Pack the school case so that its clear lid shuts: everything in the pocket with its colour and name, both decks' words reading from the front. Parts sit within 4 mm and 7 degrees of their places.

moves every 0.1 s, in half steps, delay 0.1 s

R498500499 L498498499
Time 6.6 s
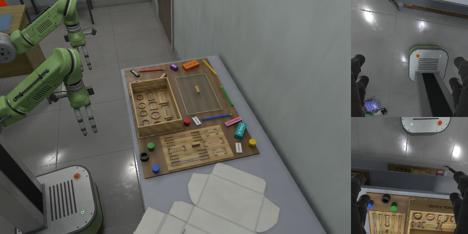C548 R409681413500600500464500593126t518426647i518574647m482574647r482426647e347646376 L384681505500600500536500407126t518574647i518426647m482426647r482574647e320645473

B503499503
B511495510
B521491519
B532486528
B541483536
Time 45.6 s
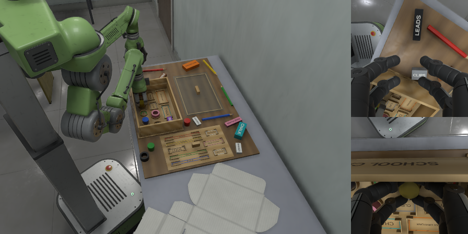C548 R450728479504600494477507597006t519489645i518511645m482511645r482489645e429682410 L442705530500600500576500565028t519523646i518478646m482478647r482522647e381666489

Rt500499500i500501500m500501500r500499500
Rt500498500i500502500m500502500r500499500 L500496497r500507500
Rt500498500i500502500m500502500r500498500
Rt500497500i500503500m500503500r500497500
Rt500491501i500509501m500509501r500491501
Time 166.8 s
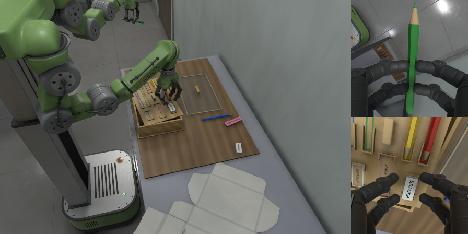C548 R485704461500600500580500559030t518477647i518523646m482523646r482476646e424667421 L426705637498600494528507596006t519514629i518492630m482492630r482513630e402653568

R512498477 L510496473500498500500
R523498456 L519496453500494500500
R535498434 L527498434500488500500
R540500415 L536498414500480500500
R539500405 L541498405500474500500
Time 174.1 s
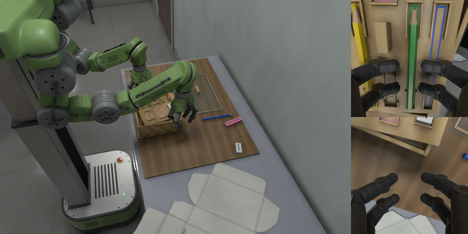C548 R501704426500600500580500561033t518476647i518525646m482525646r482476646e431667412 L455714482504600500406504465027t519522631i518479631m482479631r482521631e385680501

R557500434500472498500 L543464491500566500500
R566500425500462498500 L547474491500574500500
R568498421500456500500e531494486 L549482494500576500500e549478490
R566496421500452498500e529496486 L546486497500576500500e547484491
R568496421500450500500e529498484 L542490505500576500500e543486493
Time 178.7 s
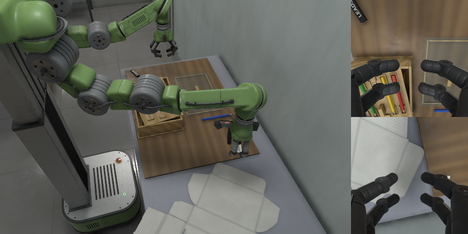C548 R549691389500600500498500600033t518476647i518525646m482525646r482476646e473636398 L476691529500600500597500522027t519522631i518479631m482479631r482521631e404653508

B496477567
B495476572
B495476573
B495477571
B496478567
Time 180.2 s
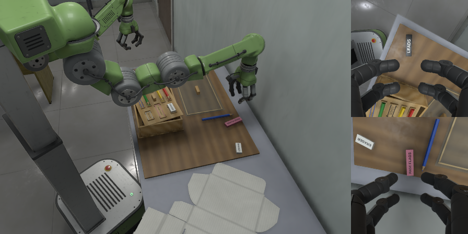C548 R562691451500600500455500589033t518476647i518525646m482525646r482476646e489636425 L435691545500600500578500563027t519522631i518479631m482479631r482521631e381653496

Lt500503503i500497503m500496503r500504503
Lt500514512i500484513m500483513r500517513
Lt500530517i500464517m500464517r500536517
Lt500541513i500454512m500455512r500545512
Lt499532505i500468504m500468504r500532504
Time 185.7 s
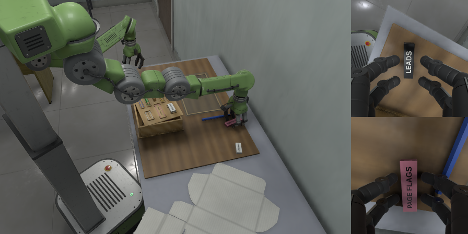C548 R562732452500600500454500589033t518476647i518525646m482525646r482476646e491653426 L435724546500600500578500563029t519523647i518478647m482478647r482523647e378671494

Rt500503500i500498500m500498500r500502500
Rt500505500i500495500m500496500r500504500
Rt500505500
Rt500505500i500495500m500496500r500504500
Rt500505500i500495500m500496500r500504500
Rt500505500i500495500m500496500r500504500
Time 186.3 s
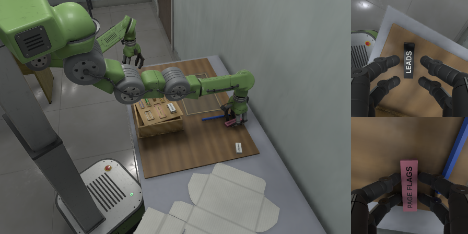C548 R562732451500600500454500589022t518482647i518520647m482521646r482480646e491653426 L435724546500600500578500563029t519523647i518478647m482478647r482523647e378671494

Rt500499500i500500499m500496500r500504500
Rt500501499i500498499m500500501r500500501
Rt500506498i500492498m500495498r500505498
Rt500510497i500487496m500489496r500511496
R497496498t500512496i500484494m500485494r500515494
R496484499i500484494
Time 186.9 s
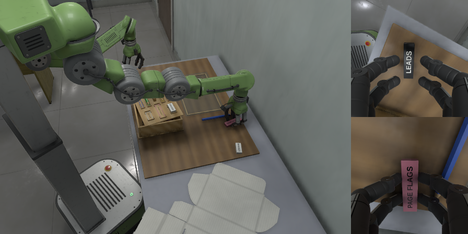C548 R562732451500600500454500589019t518484647i518519647m482518646r482483646e491653426 L435724546500600500578500563029t519523647i518478647m482478647r482523647e378671494

R496470499500498500500
R489448502500492500500
R479430502500482500500
R459420506500472500500
R437424510499466502500
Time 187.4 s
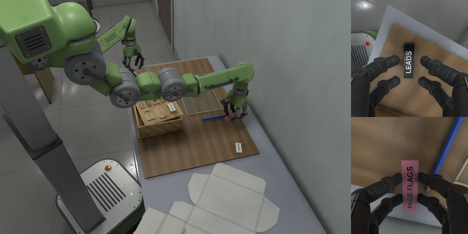C548 R560720452501600500446500584018t518484647i518518646m482518646r482483646e487652425 L435724546500600500578500563029t519523647i518478647m482478647r482523647e378671494

R415438514499458502500
R399450516499452502500
R391466517499446502500
R390476519499444502500
R388486518499442502500
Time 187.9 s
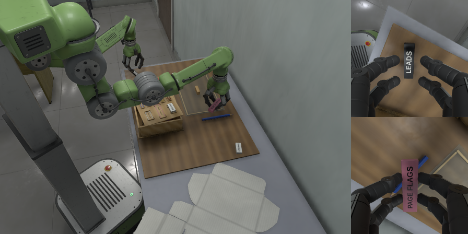C548 R535707456501600500416501554018t518484647i518518646m482518646r482483646e468655423 L435724546500600500578500563029t519523647i518478647m482478647r482523647e378671494

R387492516499440504500
R385498518499440504500
R385500518499442502500e427514479
R386500514499444502500
R386500506501448503500
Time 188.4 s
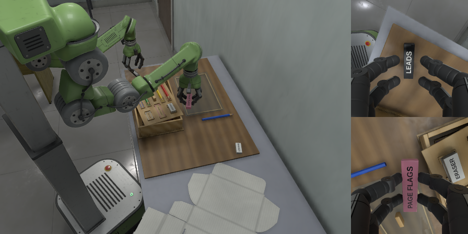C548 R506705461501600500400501503018t518484647i518518646m482518646r482483646e445658417 L435724546500600500578500563029t519523647i518478647m482478647r482523647e378671494

R388500490501452503500
R393502475499458502500
R409504466499466502500
R427506464498476503500
R455510477498488503500
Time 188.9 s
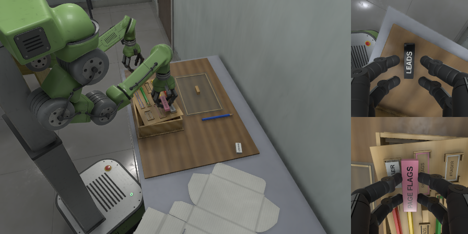C548 R477706455501600500406501465018t518484647i518518646m482518646r482483646e424660402 L435724546500600500578500563029t519523647i518478647m482478647r482523647e378672494

R479514488501494503500
R493510495
R497504498
hold
hold
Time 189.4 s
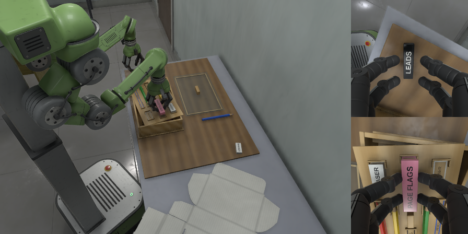C548 R475708454500600500407500462018t518484647i518518646m482518646r482483646e422661400 L435724546500600500578500563029t519523647i518478647m482478647r482523647e379672494

hold
hold
hold
R500500500
hold
hold
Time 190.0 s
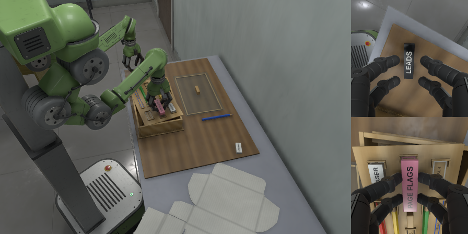C548 R475708454500600500407500462018t518484647i518518646m482518646r482483646e422661400 L435724546500600500578500563029t519523647i518478647m482478647r482523647e378672494

hold
R499506497498498499500 L497512498
R499514497496496499500 L497526498498500499500
R498520499e505518503 L498532496e499506502
R500520500 L498532499500498500500
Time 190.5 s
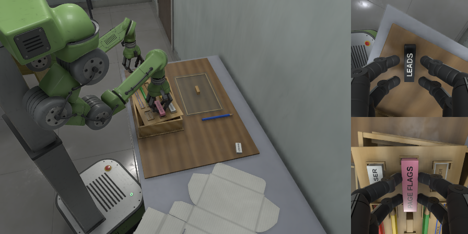C548 R475710453500600498408499461018t518484647i518518646m482518646r482483646e422661400 L435727545500600500578500563029t519523647i518478647m482478647r482523647e378673494

R500514500 L498526499
R498506499e502514501 L498516499500500500500e500502500
R497504498
hold
hold
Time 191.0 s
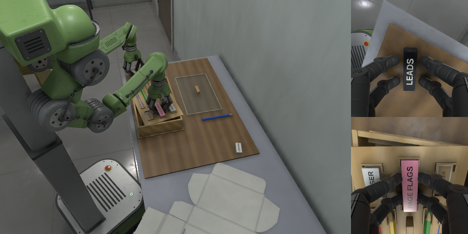C548 R475713454500600498408499461018t518484647i518518646m482518646r482483646e423666400 L435733545500600499578500563029t519523647i518478647m482478647r482523647e378674494

hold
Rt500506498i500492498m500493498r500507498 Lt500494500i500505500m500505500r500495500
Rt500499500i500499500m500499500r500501500
Ri500501500m500501500r500499500 Lt500494500i500505500m500505500r500494500
Rt500498500i500501500m500501500r500498500 Lt500494500i500505500m500505500r500494500
Rt500498500i500502500m500502500r500498500 Lt500494500i500505500m500505500r500494500
Rt500497500i500503500m500503500r500497500 Lt500498499i500501499m500501499r500499499
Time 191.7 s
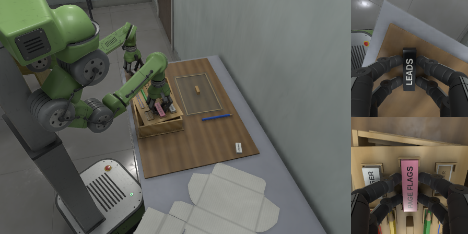C548 R475713454500600498408499461023t518482647i518520647m482520646r482481646e423666400 L435732545500600499578500563017t519516647i518483647m482483647r482517647e378674494

Rt500495500i500504500m500505500r500496500 Lt500495498i500508497m500507497r500493497
Ri500502500m500503500 Lt500492496i500514495m500513495r500488495
Rm500501500 Lt500489495i500517493m500516494r500484494
Li500516494r500485494
R498492499 L498492499
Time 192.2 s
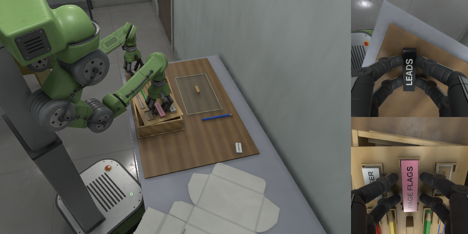C548 R475713454500600498408499461031t518476647i518523647m482524646r482477646e423666400 L435733545500600499578500563014t519514647i518484646m482485646r482515646e378674494

R498480499 L499482497
R506470502e510494510 L501464496500486500500
R516464509e520494521 L504442491500460500500e504494501
R539466517500504500500e535494537 L508432481500438500500
R567478529500506500500 L513438470500426500500
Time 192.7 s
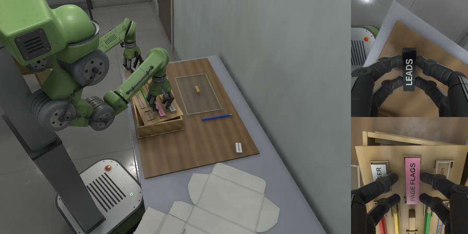C548 R477707455500600498408499461031t518476647i518523647m482523646r482477646e425664402 L435725544500600500568500573014t519514646i518484646m482485646r482515646e378672493

R589488523500508500500 L516450463499422502500
R600494499500512500500 L518462459499420502500
R601496470501514498500 L518470456500420500500
R596498449501514498500 L517476454500422500500
R589500438501514498500 L517482454499422502500e507492490
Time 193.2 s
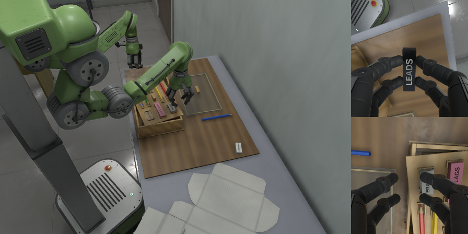C548 R500704456499600498405498469031t518476647i518523647m482523646r482477646e440662414 L440713535501600500503500600014t519514646i518484646m482485646r482515646e379671491

R590500433502516497500 L519486455499422502500e507486490
R590502433502516497500 L519490455498422499500e504488488
R590504433499518497500 L519492455498420499500e505492489
R589506435499518497500 L519492455500420500500e505490489
R587510434499516497500 L520496453500422500500e505492486
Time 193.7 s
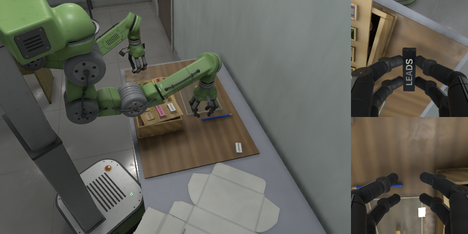C548 R525705439499600500401499483031t518476647i518523647m482523646r482477646e455660414 L445709523500600500435500576014t519514646i518484646m482485646r482515646e380669487

R587514434499516497500 L520498450498422499500e506496487
R587518434499516497500e539500493 L520498450498420499500e510498490
R586524435499514497500 L522498447500420500500
R584534439501512498500e543490491 L524496444500420500500e515500489
R572546448501512498500 L526498438498424499500
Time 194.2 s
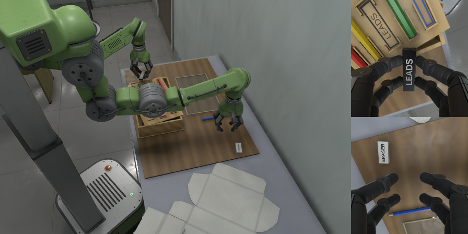C548 R549709422499600500400499498031t518476647i518523647m482523646r482477646e474658411 L451709509500600501401499513014t519514646i518484646m482485646r482515646e382669484

R554556460501510498500e533496491 L527500433498432499500e517498485
R533552474499506497500 L524500441498452499500
R514540487499504497500 L514500459498476499500
R501524498 L506498477
hold
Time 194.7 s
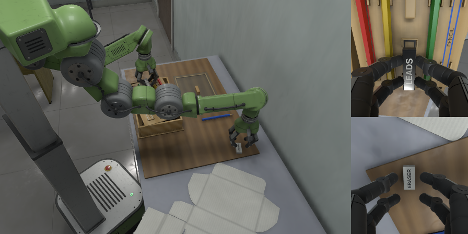C548 R562723413499600500400499505031t518476647i518523647m482523646r482477646e485657407 L459709493500600500408500462014t519514646i518484646m482485646r482515646e386669480

hold
hold
hold
R499512502t500499500i500501500m500501500r500498500 L498504499504502501500
R498526503 L498512499506502502500
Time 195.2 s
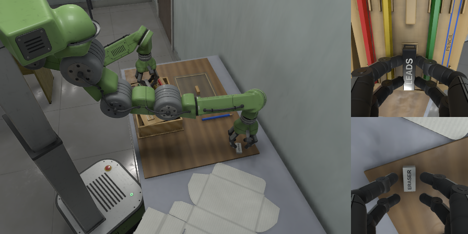C548 R562723413500600500400500505031t518476647i518523647m482523646r482477646e485657407 L459709493500600500407500462014t519514646i518484646m482485646r482515646e386669480

R498532503 L498516499504502501500
R497532501m500501500 L497514501
R497524501 L496512499
R497514501 L496508499
R497506501
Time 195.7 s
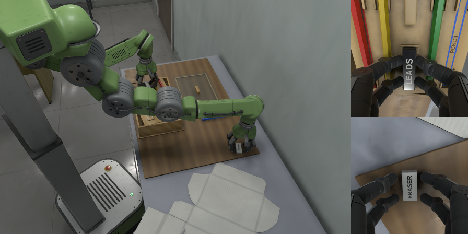C548 R562731413499600500400499505033t518475647i518524647m482524646r482475646e486659408 L459712493499600503407500463014t519514646i518484646m482485646r482515646e386671479

Re496518499
hold
hold
Rt500504500i500496500m500498500r500502500 Lt500493497i500512495m500511496r500489496
Rt500506500i500494500m500495500r500505500 Lt500497499i500504499m500504499r500496499
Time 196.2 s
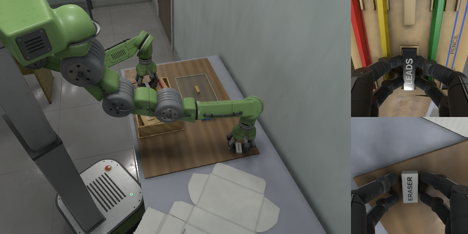C548 R562733413500600500400500505033t518475647i518524647m482525646r482475646e486661408 L459713493499600503407500463014t519514646i518484646m482484646r482515646e386671479

Lt500501500i500499500m500499500r500501500
Rt500506500i500494500m500495500r500505500 Lt500501500i500499500m500499500r500501500
Rt500506500i500494500m500495500r500505500 Lt500502500i500498500m500498500r500502500
Rt500501499i500498499m500495500r500505500 Lt500502500i500498500m500498500r500502500
Rt500500499m500499500r500505500 Lt500503500i500497500m500497500r500503500
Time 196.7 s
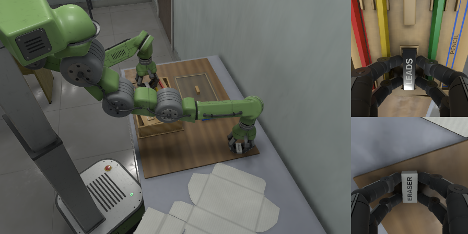C548 R562732413500600500400500505021t518482647i518519648m482519647r482481646e486661408 L459713493499600503407500463019t519516647i518482647m482482647r482517647e386671479

Rt500505499i500493498m500496499r500503499 Li500499500m500499500
Rt500510497i500488496m500491496r500508496 Lm500499500
Rt500513496i500483494m500485494r500513494
R496496499t500512495i500482493m500485494r500514494 L497496501
R496484499 L497488501
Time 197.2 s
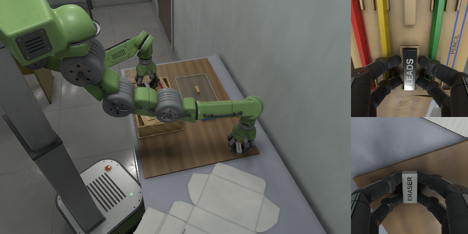C548 R562733413500600500400500505017t518484647i518517647m482517646r482484646e486661408 L459713493499600503407500463023t519519647i518480647m482480647r482520647e386671479

R496470499r500512496 L495476504
R489448505501498498500 L487468523
R479428512501496498500e492498502 L477466545e489466512
R462424527500494500500 L462472569498500499500t500501500
R447430538498492499500 L454482587497498501500
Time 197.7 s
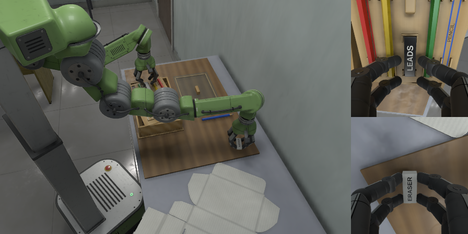C548 R560720415501600501400501503016t519485646i518517647m482516646r482484646e481661408 L456706499499600502407500464023t519519647i518480647m482480647r482520647e383665482

R427444549499492502500 L450492597497498501500
R417452557499490502500 L453496596
R411464562501488503500 L457498587498500499500
R407472564501486503500 L462498573
R406482566501486503500 L472498551
